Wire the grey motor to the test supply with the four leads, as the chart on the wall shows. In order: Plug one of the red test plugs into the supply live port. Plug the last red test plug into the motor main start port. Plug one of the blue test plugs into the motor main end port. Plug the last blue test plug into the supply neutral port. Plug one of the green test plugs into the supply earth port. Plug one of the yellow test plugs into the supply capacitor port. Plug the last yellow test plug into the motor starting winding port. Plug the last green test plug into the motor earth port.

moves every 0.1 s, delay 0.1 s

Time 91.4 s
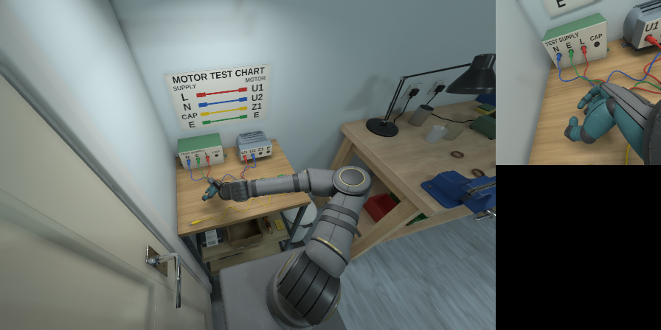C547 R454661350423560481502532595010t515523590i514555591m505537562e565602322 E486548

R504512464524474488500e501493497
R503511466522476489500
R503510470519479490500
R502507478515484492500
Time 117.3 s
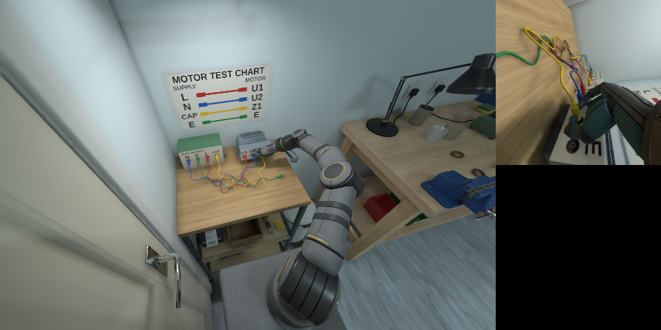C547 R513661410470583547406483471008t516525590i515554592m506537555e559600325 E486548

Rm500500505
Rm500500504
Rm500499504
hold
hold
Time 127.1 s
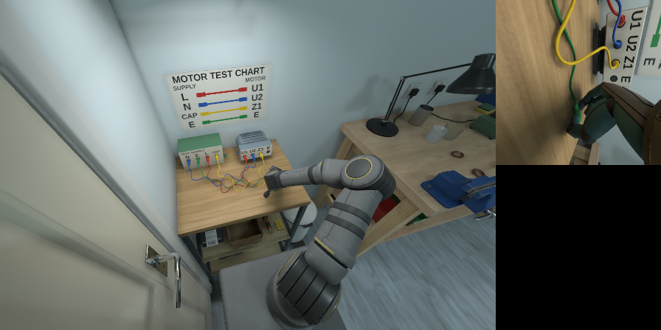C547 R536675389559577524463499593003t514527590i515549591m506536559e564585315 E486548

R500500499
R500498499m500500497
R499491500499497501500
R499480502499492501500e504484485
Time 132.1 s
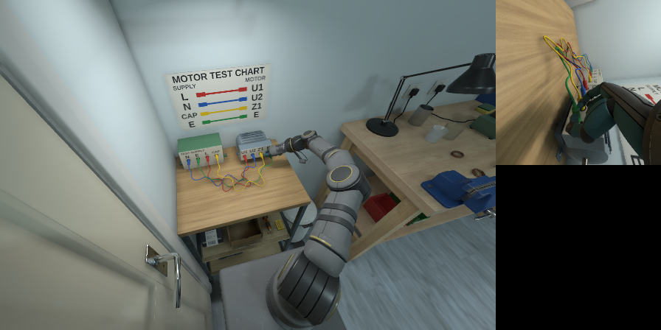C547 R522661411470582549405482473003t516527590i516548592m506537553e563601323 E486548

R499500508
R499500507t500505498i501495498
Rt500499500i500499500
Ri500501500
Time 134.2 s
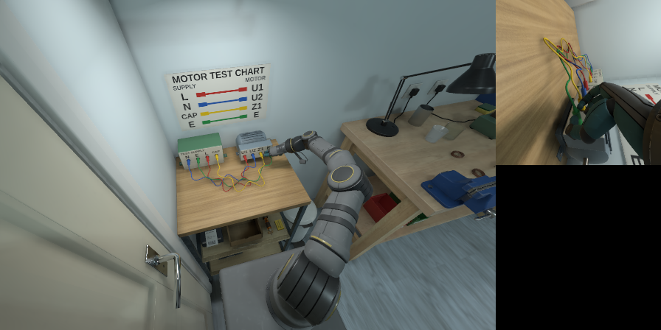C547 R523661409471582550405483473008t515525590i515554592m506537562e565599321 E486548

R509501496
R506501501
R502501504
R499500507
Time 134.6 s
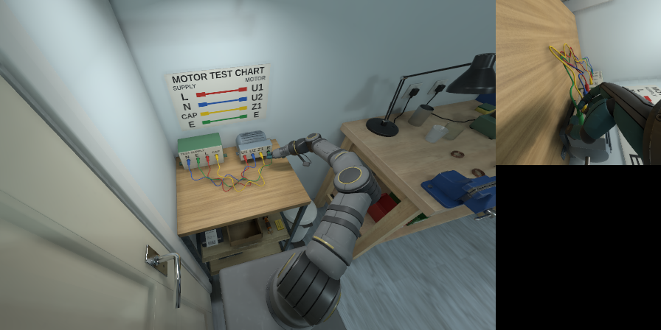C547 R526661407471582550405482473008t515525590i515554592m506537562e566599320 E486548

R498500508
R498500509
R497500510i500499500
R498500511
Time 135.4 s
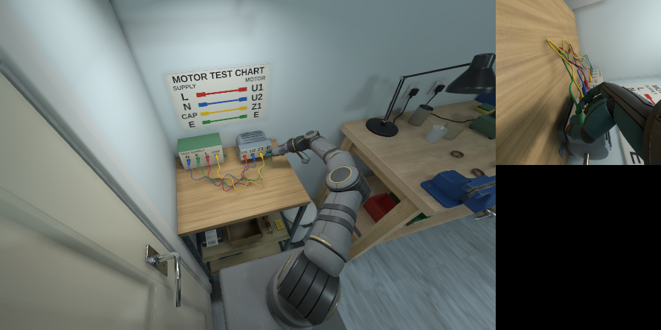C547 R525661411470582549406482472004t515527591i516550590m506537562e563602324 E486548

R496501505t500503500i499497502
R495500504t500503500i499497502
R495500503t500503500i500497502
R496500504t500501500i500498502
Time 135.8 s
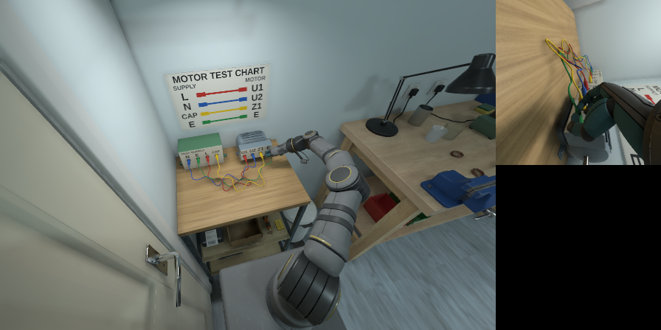C547 R524661411470582549406482472000t515530591i516546590m506537562e563601324 E486548

Rt500499500i500497502
Rt500500499
Ri500497501
hold
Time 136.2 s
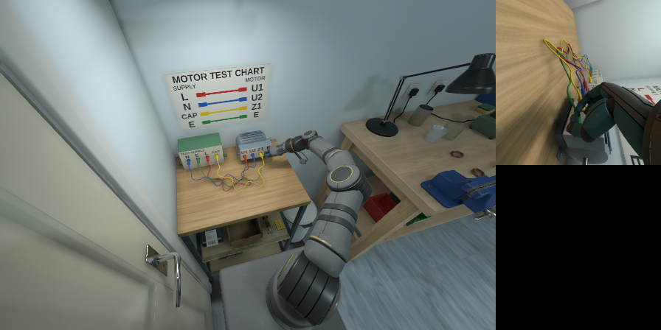C547 R523661411470582549406482472000t515528592i517543590m506537562e563601324 E486548

Ri500497501
R500501504
R501501502
R501501500t500505498i500500501
R502501499t500509496i500497498m500500499
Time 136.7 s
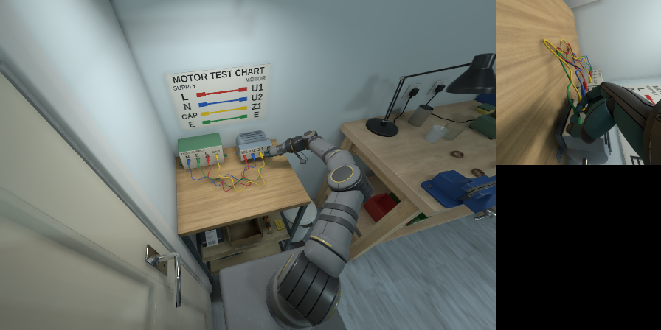C547 R523661410470582550405482473000t515527592i517542591m506537562e564600323 E486548

R501501498t500507497i500498499
Rt500501499i499505500
Rt500495500i498512501m500500501
Rt500493500i498514500
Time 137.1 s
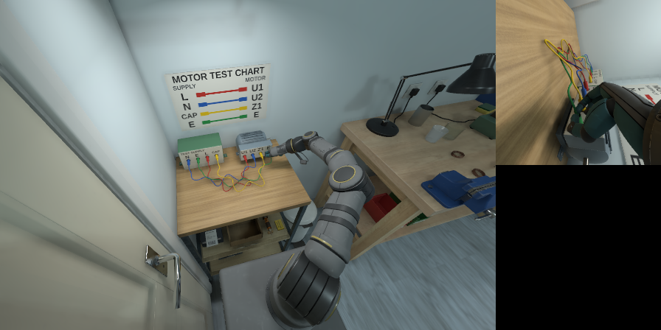C547 R523661409471582550405482473001t514528591i516547591m506537561e564600322 E486548

Ri498512500
Rt500497499i499505500
hold
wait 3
R501499499
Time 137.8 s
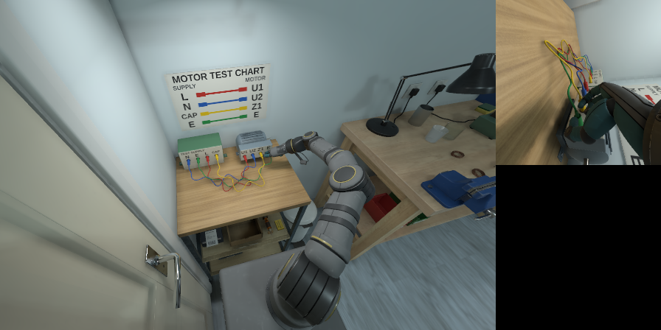C547 R523661409471582550405482473012t514522590i514557591m506537562e564600322 E486548

R502497496
R504492491
R505485485501500499500t500497500i500503500
R506477478502500497500t499491501i499508500
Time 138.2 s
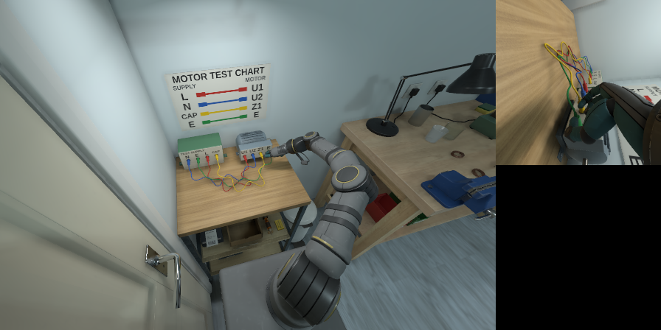C547 R524659407471582550405483473013t514522590i514557592m506537562e566597320 E486548

R506471472503500494500t499491501i499508500
R504469466504500490500t499494500
R500470463506500487500
R496473460507500483500
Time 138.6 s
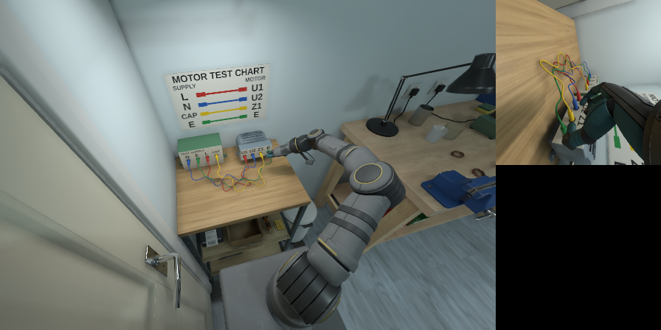C547 R526649397479581554404493473025t513514591i513565592m506537562e569582309 E486548

R494476459508500481500t500499500
R493478459508500481500
R493481462507500482500
R494485470506500486500e472464467
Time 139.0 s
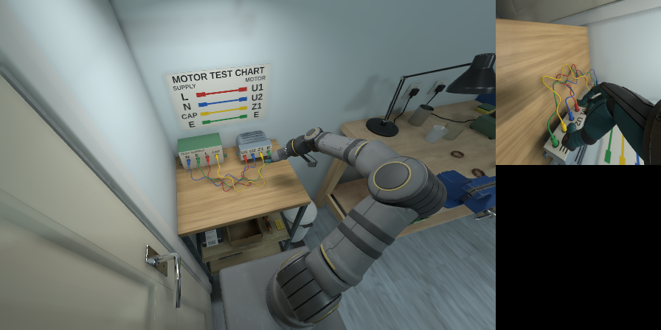C547 R525641384496578562405516474026t513513591i513565592m506537562e564565294 E486548

R496490479504500490500
R498495488502500494500
hold
hold
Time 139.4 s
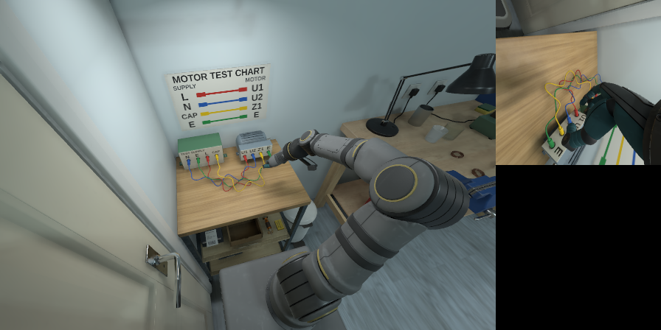C547 R524639378504576565407526475026t513513591i513565592m506537562e557559288 E486548

hold
hold
hold
hold
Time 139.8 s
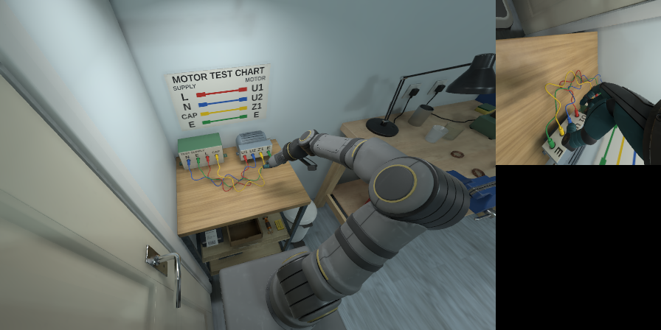C547 R524639378504576565407526475026t513513591i513565592m506537562e557559288 E486548

hold
hold
hold
hold
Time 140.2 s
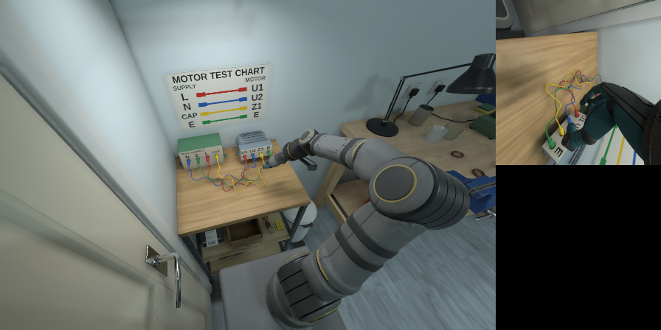C547 R524639378504576565407526475026t513513591i513565592m506537562e557559288 E486548

done
